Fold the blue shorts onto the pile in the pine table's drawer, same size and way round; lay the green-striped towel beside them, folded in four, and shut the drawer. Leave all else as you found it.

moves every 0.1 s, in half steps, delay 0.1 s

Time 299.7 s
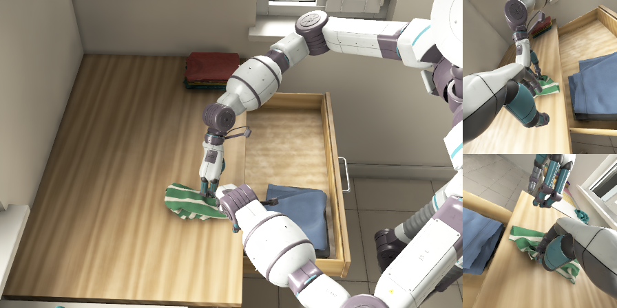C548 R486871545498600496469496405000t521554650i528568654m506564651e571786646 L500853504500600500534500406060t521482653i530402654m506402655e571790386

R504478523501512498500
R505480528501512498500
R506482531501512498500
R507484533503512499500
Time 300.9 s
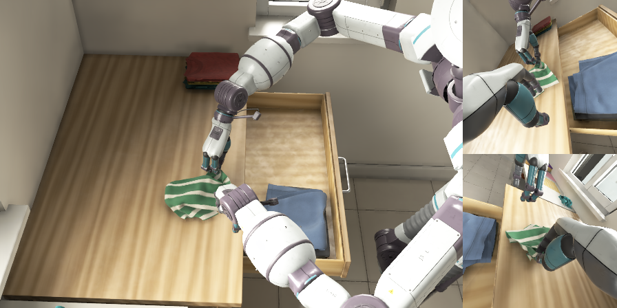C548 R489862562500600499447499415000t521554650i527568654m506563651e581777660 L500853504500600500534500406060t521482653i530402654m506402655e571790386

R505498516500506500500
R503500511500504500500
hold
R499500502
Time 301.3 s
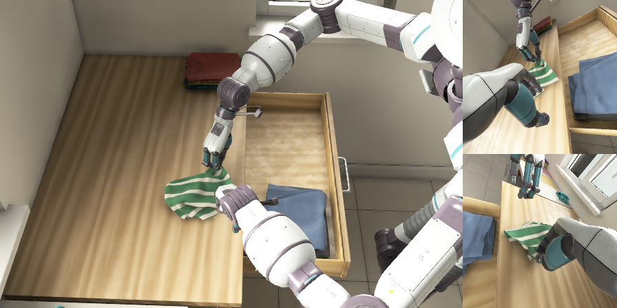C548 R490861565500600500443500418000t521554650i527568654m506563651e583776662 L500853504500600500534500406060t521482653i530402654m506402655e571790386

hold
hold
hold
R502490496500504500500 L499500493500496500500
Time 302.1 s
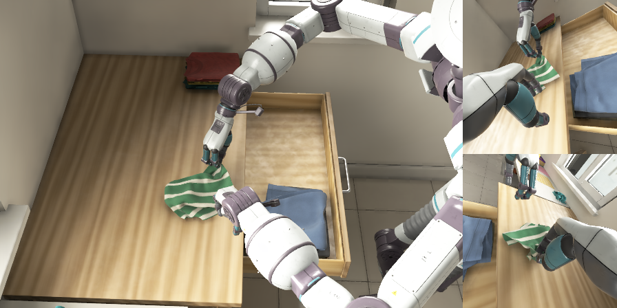C548 R490857564500600500439500421000t521554650i527568654m506563651e584775662 L500852501500600500540500408060t521482653i530402654m506402655e573789384

R503460486500512500500 L500500466500482500500
R502458483500512500500 L502500463500480500500
R503456481500514500500e495480502 L502500463500478500500
R505454478500516500500 L502498460500478500500
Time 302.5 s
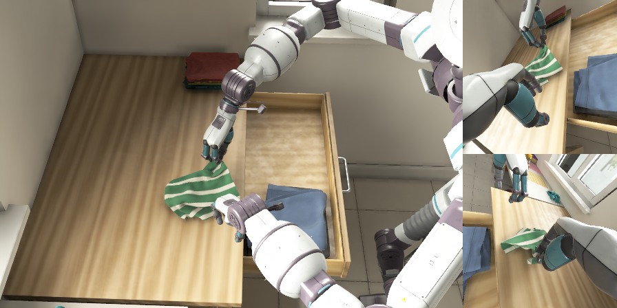C548 R490849561500600500433500426000t521554650i527568654m506563651e584772663 L500853494500600500551500414060t521482653i530402654m506402655e578788379

R505450478500516500500 L501496457500478500500
R505450475500516500500 L502500455500478500500
R504450472500516500500 L502500455500478500500
R506450469500516500500 L500500454500476500500
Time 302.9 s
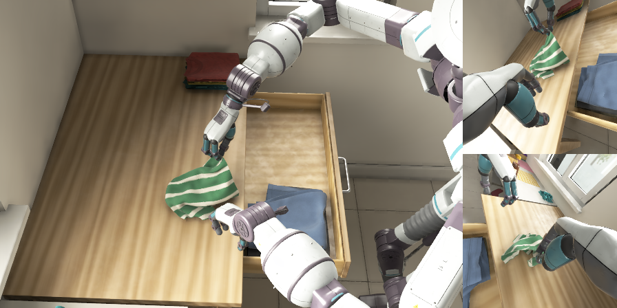C548 R491839557500600500425500434000t521554650i527568654m506563651e583769663 L500852486500600500564500423060t521482653i530402654m506402655e584787374

R505448466500516500500 L499498456500476500500
R508450465501518498500 L501500457498476499500e524488477
R506450464501518498500 L503500458498478499500
R507452463500518500500e473484483 L503498458500478500500
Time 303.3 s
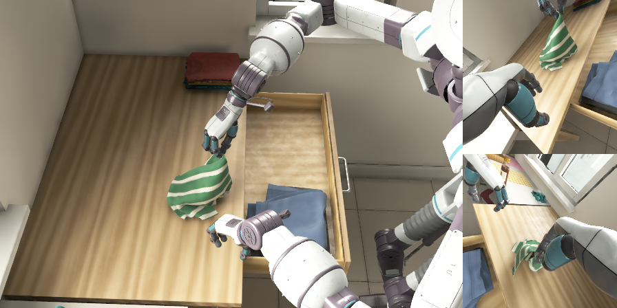C548 R493829550500600500417500444000t521554650i527569654m506563651e579768661 L500852477500600500576500435060t521482653i530402654m506402655e589786369

R506452460500516500500 L503500461500480500500
R509454459500518500500 L501498462500480500500
R507454458500518500500 L499496465500482500500
R508460456500518500500 L501500469500482500500
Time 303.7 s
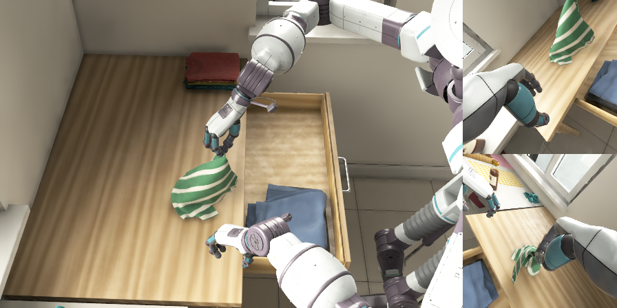C548 R494819542500600499411500454000t521554650i527569654m506563651e574765657 L501852469500600501585500447060t521482653i530402654m506402655e594785365

R506462455502516501500 L500500470500484500500
R506464455502516501500 L500500475500486500500
R506466455500516500500 L501498478500490500500
R505472457500514500500e464488462
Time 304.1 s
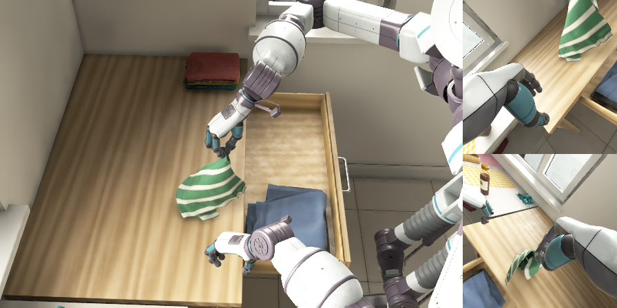C548 R495812534500600500406500465000t521554650i527569654m506563651e567764651 L501852463500600501590500456060t521482653i530402654m506402655e598784363

R505476457500514500500 L500500496497498501500
R504478459500514500500
R503482461501512498500
R502484463501510498500m501497499
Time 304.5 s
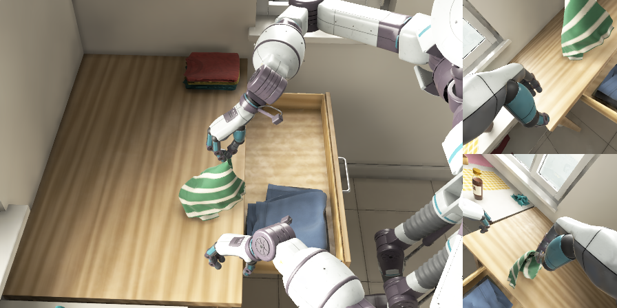C548 R497807525500600500403500474000t521554650i527569654m506563651e560763643 L501852462500600500591500458060t521482653i530402654m506402655e599784363

R503486465500510500500
R503490470500510500500
R503490474502508501500
R502494485
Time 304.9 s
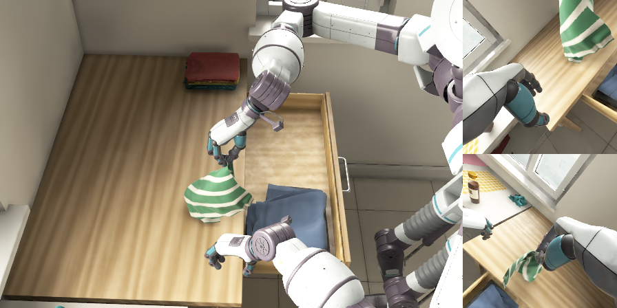C548 R497804518500600500402500481000t521554650i527569654m507563651e555762636 L501852462500600500591500458060t521482653i530402654m506402655e599784363

hold
hold
hold
hold
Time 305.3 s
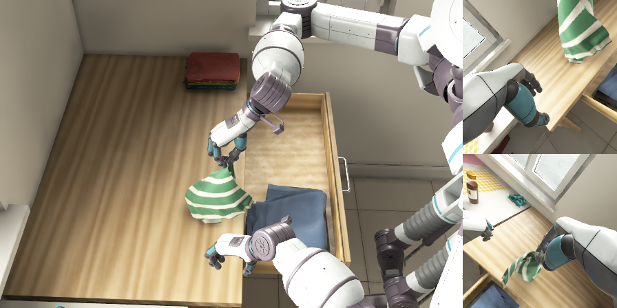C548 R497804517500600501402500482000t521554650i527569654m507563651e553762634 L501852462500600500591500458060t521482653i530402654m506402655e599784363

hold
hold
hold
hold
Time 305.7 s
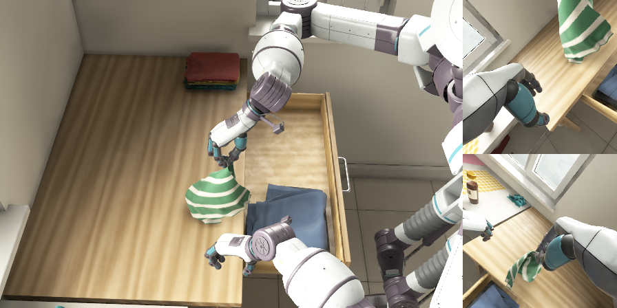C548 R497804517500600501402500482000t521554650i527569654m507563651e553762634 L501852462500600500591500458060t521482653i530402654m506402655e599784363

hold
hold
hold
hold
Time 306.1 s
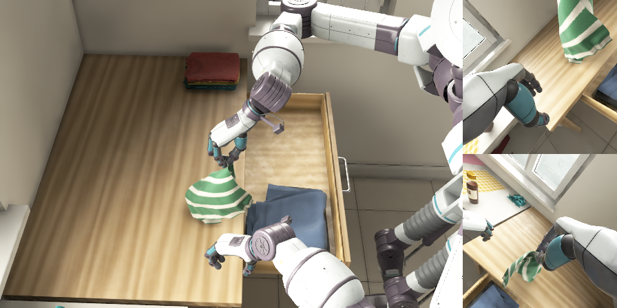C548 R497804517500600501402500482000t521554650i527569654m507563651e553762634 L501852462500600500591500458060t521482653i530402654m506402655e599784363

hold
hold
R491498500498502499500e498494499
R480498498e496492495
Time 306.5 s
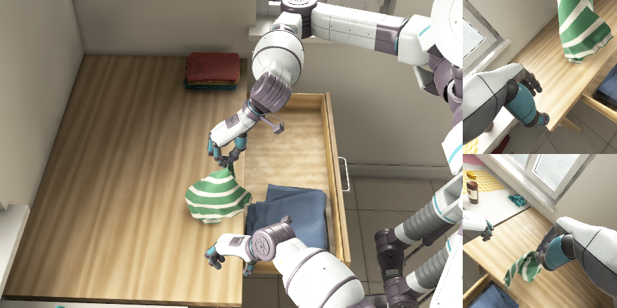C548 R497804517500600500402500482000t521554650i527569654m507563651e553762634 L501852462500600500591500458060t521482653i530402654m506402655e599784363

R473496499500502500500
R474496497
R471494498499502502500
R469494499499502502500
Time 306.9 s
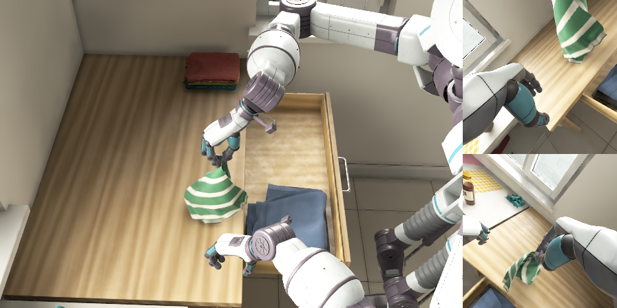C548 R492803517500600500401500483000t521554650i527569654m507563651e552761632 L501852462500600500591500458060t521482653i530402654m506402655e599784363

R464496499
R463494498500502500500
R460494498500504500500
R458494497e490490485
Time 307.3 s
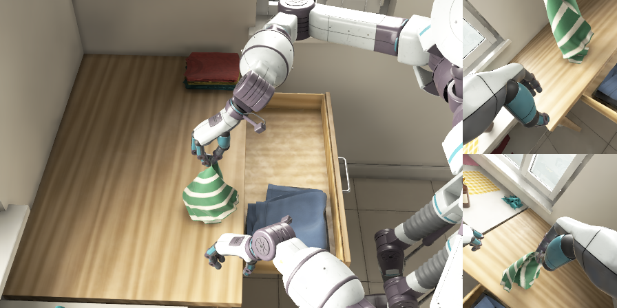C548 R485802516500600500401500485000t521554650i527569654m507563651e550761630 L501852462500600499591500458060t521482653i530402654m506402655e599784363

R455494498
R453494499499502502500
R450494500499504502500
R445494500
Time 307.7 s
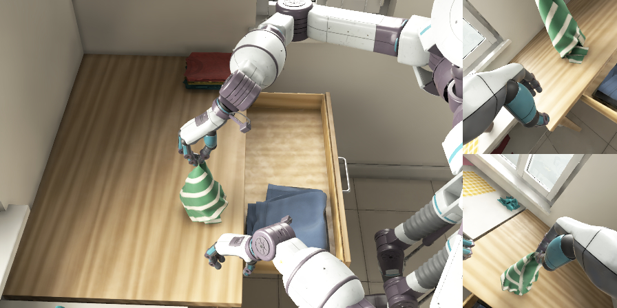C548 R476801516500600500401500487000t521554650i527569654m507563651e548759626 L501852462500600500591500458060t521482653i530402654m506402655e599784363

R444494499502502501500
R442496498500504500500e485490473
R439496498
R436498499499504502500
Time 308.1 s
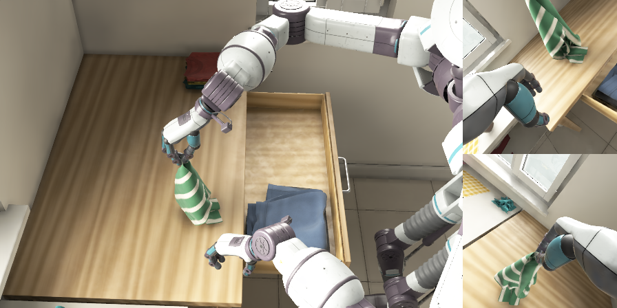C548 R464800516501600500401501489000t521554650i527569654m507563651e546759621 L501852462500600499591500458060t521482653i530402654m506402655e599784363

R436504499
R436508499501504503500
R441514499e486498467
R446520498499504502500
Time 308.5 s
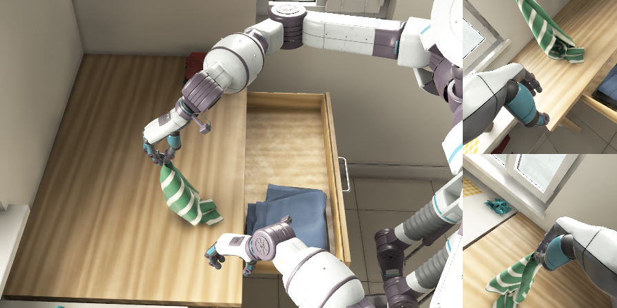C548 R451801515500600500400500491000t522554650i527569654m507563651e542758615 L501852462500600499591500458060t521482653i530402654m506402655e599784363

R452528496499504502500
R460538494
R470550493
R480554491501504503500
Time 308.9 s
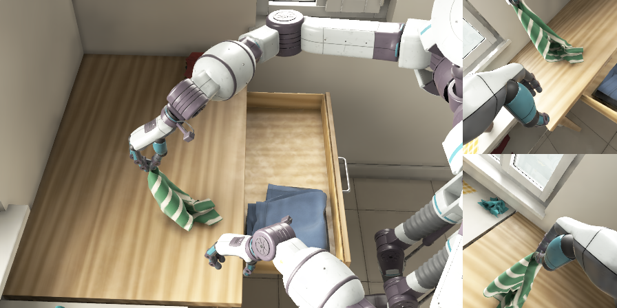C548 R442807514501600500400501493000t522554650i527569654m507563651e540760608 L501852462500600500591500458060t521482653i530402654m506402655e599784363

R494562490e499526486
R503564490500504500500e500526491
R516562493500504500500e504528500
R528556490e508530507
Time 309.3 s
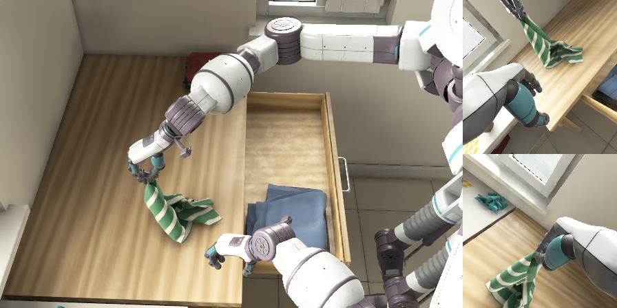C548 R441819513500600500400500495000t522554650i527569654m507563651e540765605 L501852462500600500591500458060t521482653i530402654m506402655e599784363

R541548493499504502500e511526513
R548542497
R552536501500504500500
R554534505501504498500
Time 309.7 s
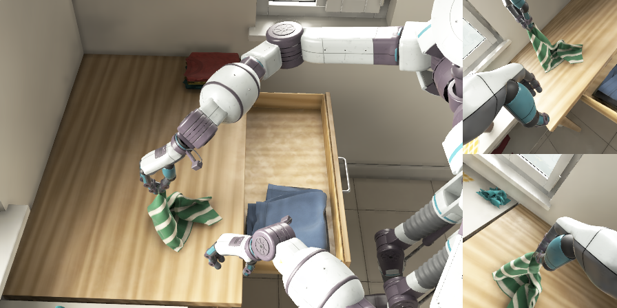C548 R449829511499600500400499498000t522554650i527569654m507563651e542771607 L501851462500600500591500458060t521482653i530402654m506402655e599783363

R553528511
R549528518500504500500
R545526527e518510537
R539526533501504498500
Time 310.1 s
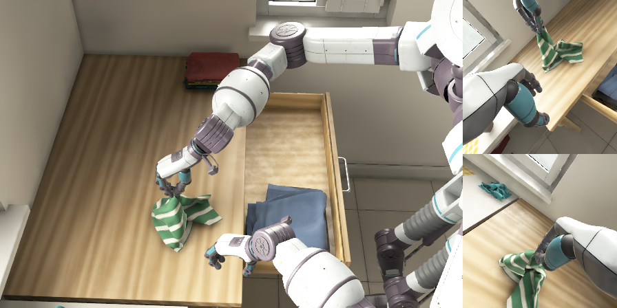C548 R460835514499600500400499500000t522554650i527569654m507563651e546775614 L501852462500600500591500458060t521482653i530402654m506402655e599784363

R532526538
R528528541499504497500
R521526544
R520524547500504500500
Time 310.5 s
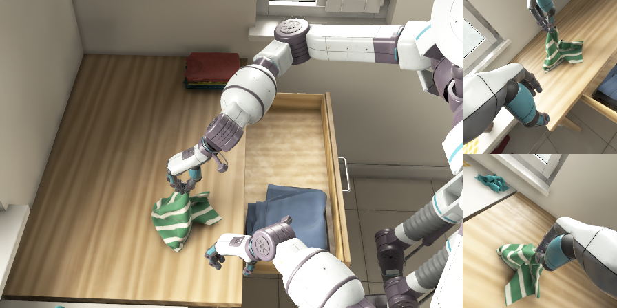C548 R466840522500600500400500503000t522554650i527569654m507563651e550777621 L501852462500600500591500458060t521482653i530402654m506402655e599784363

R518524546e523504538
R518524546e523502538
R514522544501502498500e522502535
R515522543501504498500e523506533
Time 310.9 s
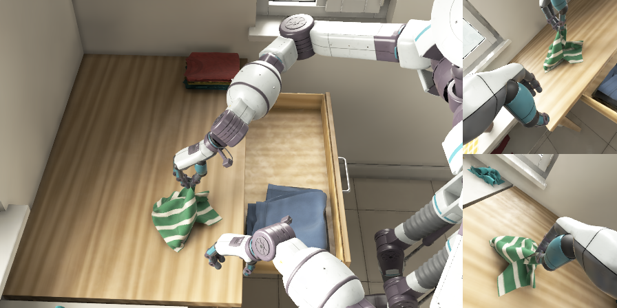C548 R470845531500600500400500504000t522554650i527569654m507563651e555779629 L501852462500600500591500458060t521482653i530402654m506402655e599784363

R514520542e522504530
R513518539500502500500e525504530
R511516538500502500500e523502529
R513516535500504500500e520502525
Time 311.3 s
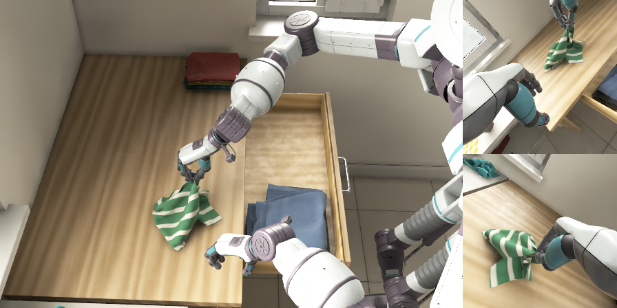C548 R472849539500600500400500506000t522554650i527569654m507563651e559780636 L501851462500600500591500458060t521482653i530402654m506402655e599784363

R512518532
R510512528
R510514528500502500500
R510514528
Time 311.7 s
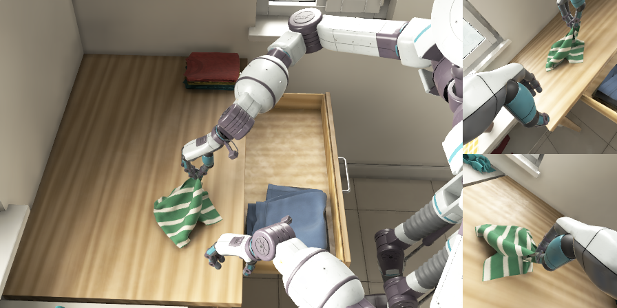C548 R474852546500600500400500507000t522554650i527569654m507563651e563780640 L501852462500600500591500458060t521482653i530402654m506402655e599784363

R509512525500502500500
R506508522
R505504512
R503502504
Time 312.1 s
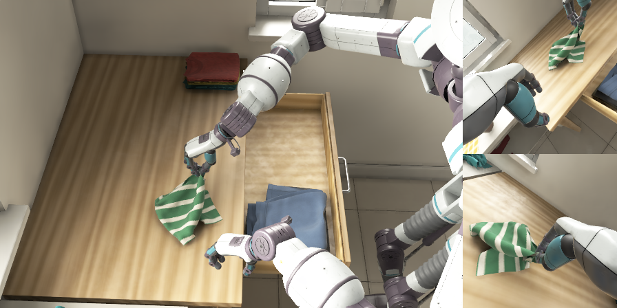C548 R476854551500600500400500509000t522554650i527569654m507563651e567781644 L501852462500600500591500458060t521482653i530402654m506402655e599784363

hold
hold
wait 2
R490504501
R482506504
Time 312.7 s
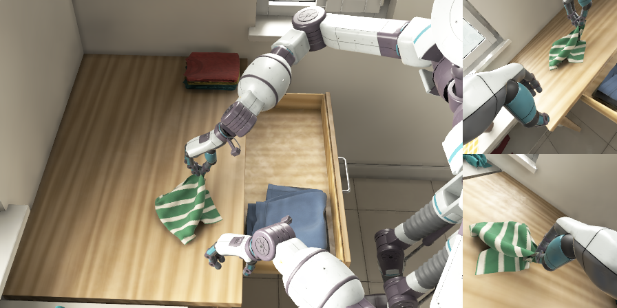C548 R476854551500600500400500508000t522554650i527569654m507563651e567781644 L501852462500600500591500458060t521482653i530402654m506402655e599784363

R474510506
R471512507e490498490
R466514508e488498489
R463514509e489500487
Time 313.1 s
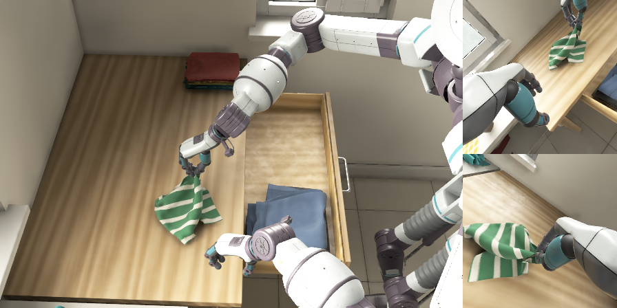C548 R471856552500600500400500508000t522554650i527569654m507563651e566782643 L501852462500600500591500458060t521482653i530402654m506402655e599784363

R460514510
R461514508
R461514508
R461514508
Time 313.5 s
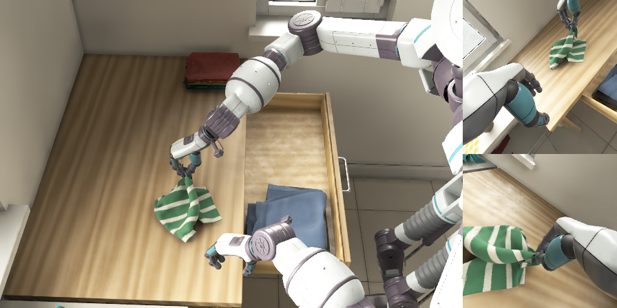C548 R463859554501600500400501508000t522554650i527569654m507563651e563782639 L501852462500600500591500458060t521482653i530402654m506402655e599784363

R463512509
R468514508
R473510508
R478508506t503523490e491498491
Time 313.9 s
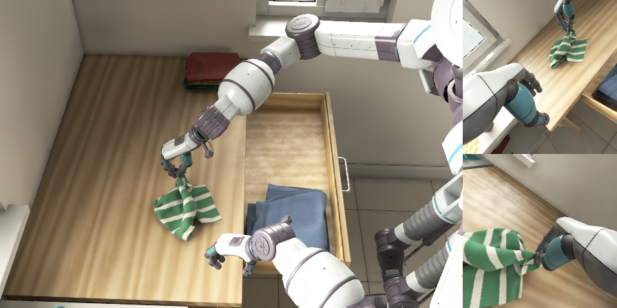C548 R456862555500600500400500508000t522554650i527569654m507563651e561783636 L501852462500600500591500458060t521482653i530402654m506402655e599784363

R486504504t502516494i502484494m500499500e494496494
Rt501501500i502495498m499505502e496498498
Rt499491503i501502500m499508503
Rt498489503i500503500m499508503
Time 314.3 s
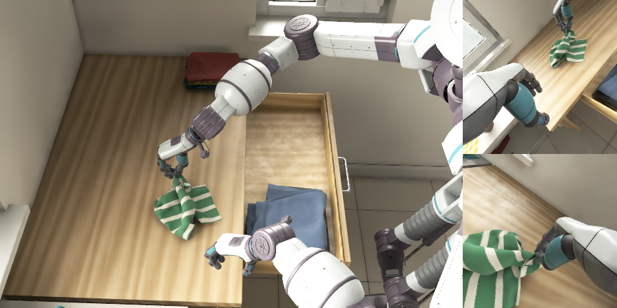C548 R453863556500600500400500509000t522553651i530569655m506566653e560783635 L501852462500600500591500458060t521482653i530402654m506402655e599784363

Rt499490502i500503500m500505501
Rt500496500m500502500
hold
Ri500501500m500501500
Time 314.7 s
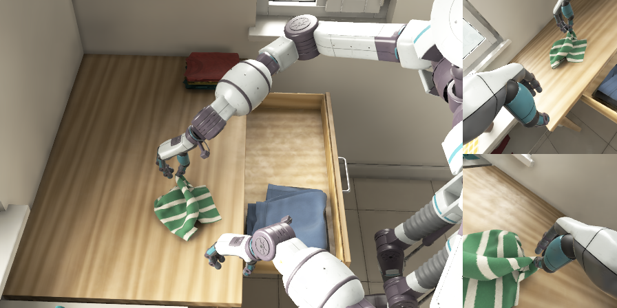C548 R453863556500600500400500509009t521543653i530572655m506573654e560783635 L501852462500600500591500458060t521482653i530402654m506402655e599784363

Rt500497500i500503500m500503500
hold
hold
Ri500501500m500501500 Lt500498500i500502500m500502500
Rt501496500i500504500m500504500 L498500508500496500500t500496500m500501500
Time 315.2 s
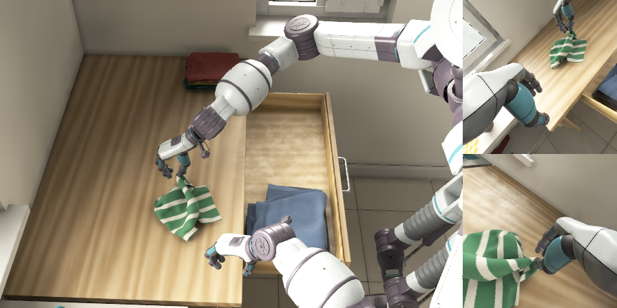C548 R453863556500600500400500509015t521540653i530575655m506575655e560783635 L501852462500600500591500458060t521482653i530402654m506402655e599784363

Rt501499500i500502500m500502500 L496502516500492500500t501492499i500504500m500502499
Rt500496500i500504500m500504500 L493504526502490501500t500499500i499500500m500501500
Rt500498500i500501500m500501500 L491504529500488500500t500502500i499500500
Rt500495500i500505500m500504500 L492504532500488500500i500499500
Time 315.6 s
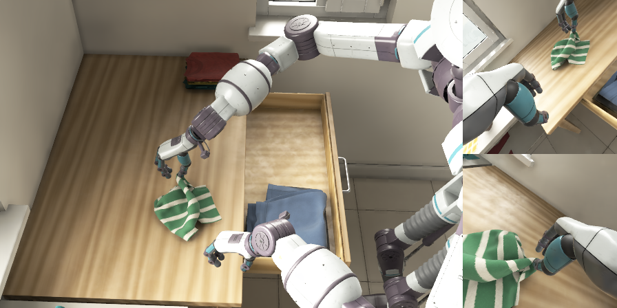C548 R454863556500600500400500509022t521537653i530579654m506579654e560783635 L500852465500600500593500463053t522477653i530404654m506404654e597786364

Rt500499500i500501500m500501500 L491504536500486500500
Rt500496500i500504500m500504500 L490506538500484500500e472522530
Rt500499500i500501500m500502500 L489506540500484500500e468522533
R501490503t500495500i500505500m500505500 L488506542499482502500
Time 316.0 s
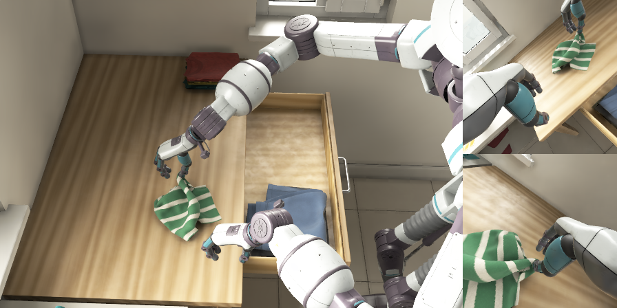C548 R454863556500600500400500509028t521534653i530582654m506582654e560783635 L498853473500600500596500472056t521480653i530404654m506404655e592791370

R502480505t500493500i500507500m500507500 L489510544500482500500
R502466513500498500500t500490500i500510500m500509500 L487506545500480500500
R505462516t500489500i500510500m500510500 L487506545500480500500
R510462524500498500500t500491500i500509500m500509500 L489508549499480502500
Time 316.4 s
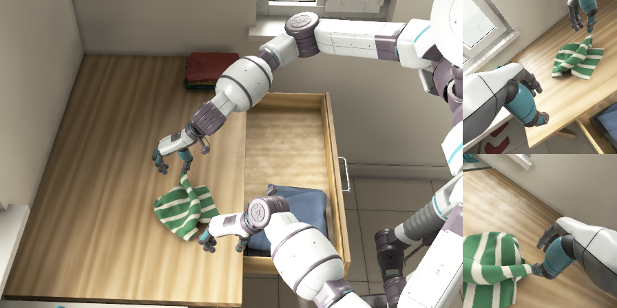C548 R454858557500600500400500508046t521525653i530591655m505591655e560782636 L495854481500600501599500485056t521480653i530404654m506404655e586797377

R512460527500498500500i500505500 L488508551499482502500
R517460532500496500500e519472536 L486506550497480501500e463524555
R518460537e523470538 L486506550498480499500e463522555
R523462540498496499500e527472542 L486506550500480500500e466522557
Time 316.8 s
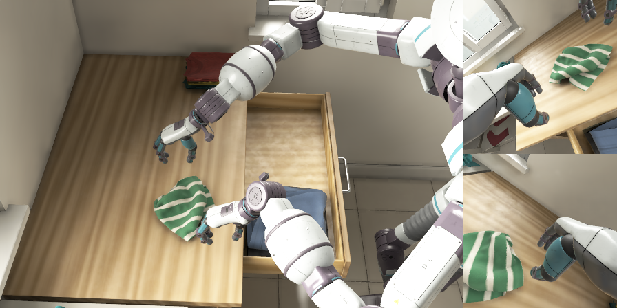C548 R457850563499600500400499506060t521518653i530598655m505598655e564778642 L493855491500600500600500499056t521480653i530404654m506404655e579803388

R528472545 L489510549500480500500
R529472548500496500500 L488508546499480502500
R529474548 L488504546499482502500
R531480547 L488506542499484502500
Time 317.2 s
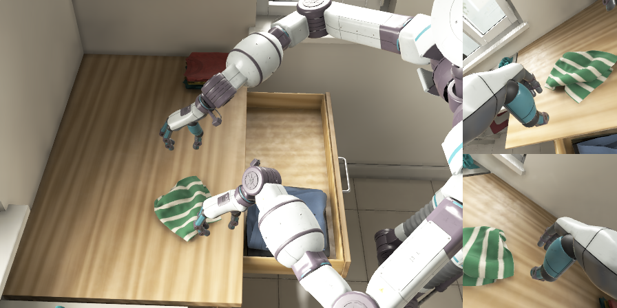C548 R462844572499600500400499503060t521518653i530598655m505599655e570773651 L490857501500600500599500513056t521480653i530404654m506404655e572808399

R531484547501498498500 L488506542499484502500
R530488544501496498500 L489508537498484499500e476512551
R529488543 L490506538500484500500e477508549
R526490540498498499500 L491504534500486500500
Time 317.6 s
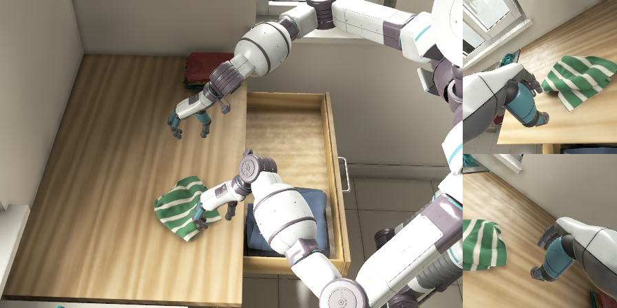C548 R468841581500600500400500502060t521518653i530598655m505599655e578770659 L488858509500600500597500524056t521480653i530404654m506404655e568812410

R524494536498498499500 L494504531500488500500
R522496530 L493504526499490502500
R519496524500498500500e522486519 L493502521499490502500
R510498515 L496502511
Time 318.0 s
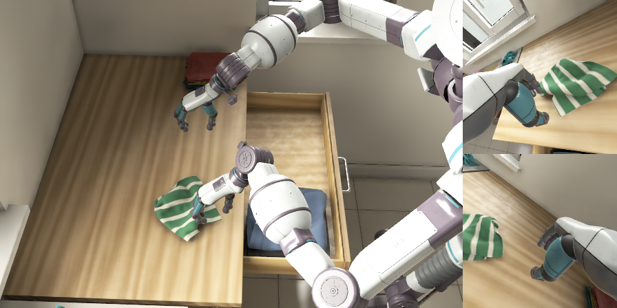C548 R473839588500600500400500501060t521518653i530598655m505599655e584768664 L486859515499600500595501532056t521480653i530404654m506404655e565813418

hold
hold
L498500499
hold
